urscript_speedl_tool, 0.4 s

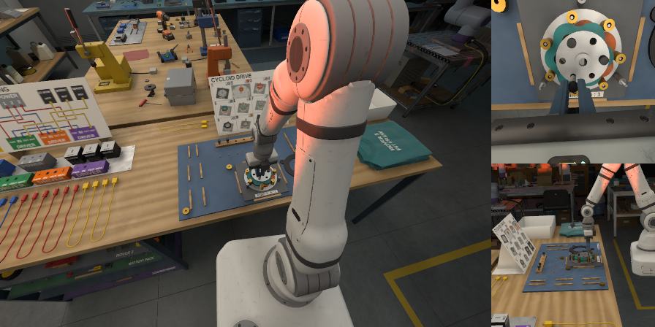R 60 613 430, 0 100 1, 96 0 29, 12. Base. Head -6 52. Camera 708, 0 79 62, 100 0 0

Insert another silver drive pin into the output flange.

speedl(in_tool([0.000, 0.000, 0.012, 0.00, 0.00, 0.00]), a=5)
rq_move(254)
set_base([0.000, 0.000, 0.000])
set_head([0.00, 0.00])
